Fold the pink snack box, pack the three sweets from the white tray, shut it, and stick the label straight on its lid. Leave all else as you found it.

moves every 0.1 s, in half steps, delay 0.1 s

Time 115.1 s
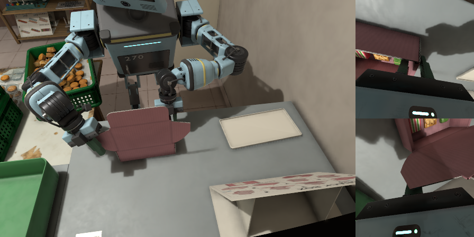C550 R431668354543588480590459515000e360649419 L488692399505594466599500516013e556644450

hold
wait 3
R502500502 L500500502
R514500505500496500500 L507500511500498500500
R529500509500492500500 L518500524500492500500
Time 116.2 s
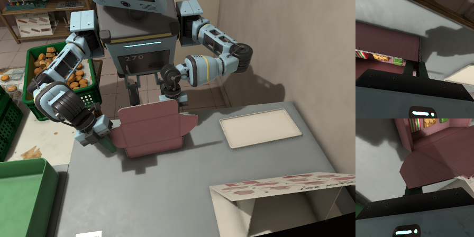C550 R443668358545588485588459524000e367649416 L495692409509594466597500526009e562643454

R520498506 L511500515
R506500503500498500500
hold
hold
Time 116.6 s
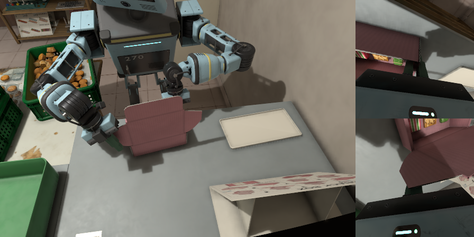C550 R446668359546588486587459526000e369649416 L496692411509594467596500528009e564643455

R488500523500502496500
R475500546501502492500
R474500556501502490500
R484500557501502492500
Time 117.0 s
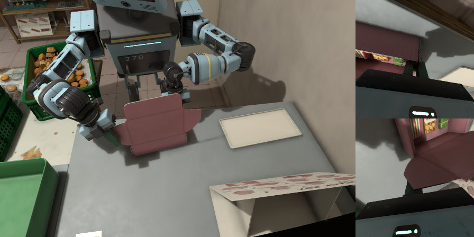C550 R442668366550586485586455525000e360653419 L496692411509594466596500527009e564643456

R500502556494504497500e458508518
R515500554486506501500 L502500498500496500500
R527498549481506508500
R540500540479506514500
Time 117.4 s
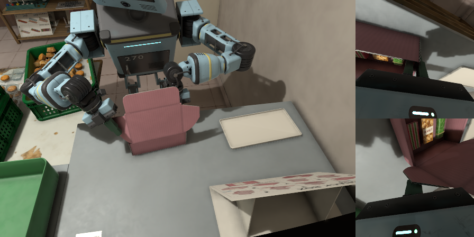C550 R445668378546585473588460525000e354654421 L496692411509594466596500526009e564643456

R549500529476506516500
R554500519478506516500
R560498506480502516500
R563500492484500519500
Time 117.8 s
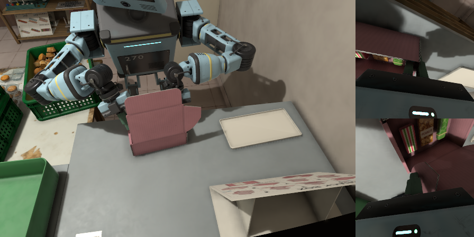C550 R454668381535584459593474527000e365651417 L497692411510594467596500529009e564643456

R555500475490500515500
R546500466495500510500
R527500474
R504500496500500500536
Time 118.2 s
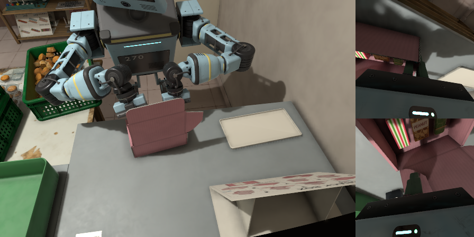C550 R463668376528585455595483527000e376648414 L497692410510594467596500529009e563643455

R472500537504500502500e474494503
R445502573507498507500
R436508582509498511500
R437516572511498515500
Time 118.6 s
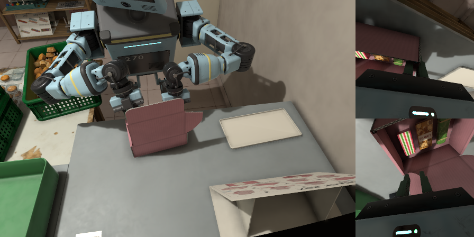C550 R454669388525588459595486527036e368648416 L496692411510594467596500528009e564644455

R443532549512498521500
R451546527512498525500 L500500500500500500527
R469560513508500519500
R485570505505500511500 L500492500
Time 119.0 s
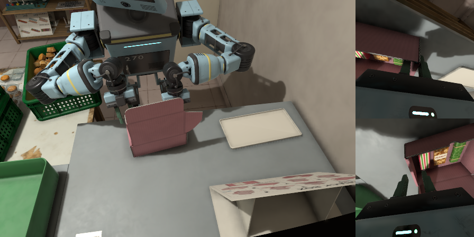C550 R444678396512593466596498528036e364650417 L496692411510594467596500528033e563643455

R494576501e493528507 L500454500
R498572500500500502500 L504416500500502502500
R500544500 L522410500501502508500
R502516502500500500464 L544428498503502514464
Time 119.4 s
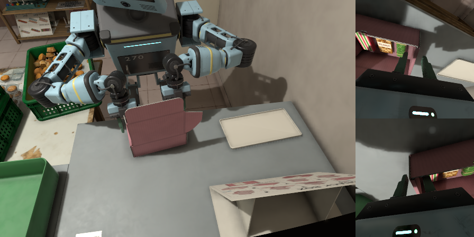C550 R443692396510594466596500528036e363656418 L498678411507594467596503527036e566637457

L571448495504502522500
L586466488501502528500e571506577
L585480472497500528500e559508572
L577486455496500522500e537514550
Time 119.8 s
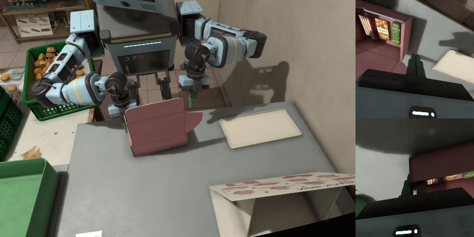C550 R444692396510594466596500528009e363656419 L517669406487593467594522526000e580637472

R505500494500498500500 L563494434496498518500e512514517
R511500491500494500500 L550498417497494514500
R517500488500490500500 L542502418497490512500
R523500486500488500500 L531500429497488512500
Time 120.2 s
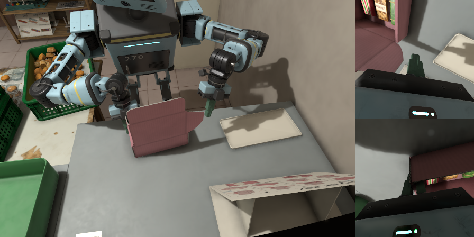C550 R446692394511594467595500531008e364656418 L527668391479591465590532529000e580640472

R521500488500490500500 L491500445497490514500
R515500491500492500500 L450500461495492514500
R507500495 L454500479
L482500494498498502500
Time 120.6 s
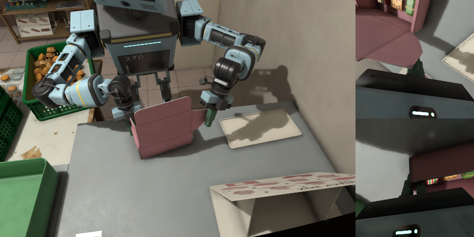C550 R449692392513594468593500537008e367656417 L521668383473588461585540533000e575642467

hold
hold
hold
hold
L491500527497502506500
